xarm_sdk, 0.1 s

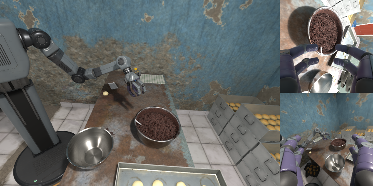R 617 -75 585, -1 100 -7, 98 -1 -22, 151, tips 22 -87 176, 22 87 176, -22 87 176, -22 -87 176. L 593 624 284, 64 6 -76, 76 -16 63, 44, tips 22 32 157, 22 -31 155, -22 -31 155, -22 31 155. Camera 1092 71 827, -55 61 -57, 70 71 8
right.set_servo_cartesian([616.7, -74.8, 585.2, -108.0, -76.9, 18.0])
right.set_gripper_position(850)
right.move_thumb(22.1, -87.4, 176.0)
right.move_index(22.1, 87.2, 176.1)
right.move_middle(-22.1, 87.2, 176.1)
right.move_ring(-22.1, -87.2, 176.1)
left.set_servo_cartesian([592.8, 624.0, 283.9, 140.6, -8.3, 84.9])
left.set_gripper_position(247)
left.move_thumb(22.1, 32.0, 157.0)
left.move_index(22.1, -31.1, 155.5)
left.move_middle(-22.1, -31.1, 155.5)
left.move_ring(-22.1, 31.1, 155.5)

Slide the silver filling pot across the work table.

right.set_servo_cartesian([616.6, -74.7, 585.0, -107.9, -76.9, 17.9])
left.set_servo_cartesian([604.3, 628.1, 232.4, 145.0, -4.1, 91.5])
left.set_gripper_position(254)
left.move_thumb(22.1, 31.9, 156.5)
left.move_index(22.1, -31.9, 155.3)
left.move_middle(-22.1, -31.9, 155.3)
left.move_ring(-22.1, 31.9, 155.3)
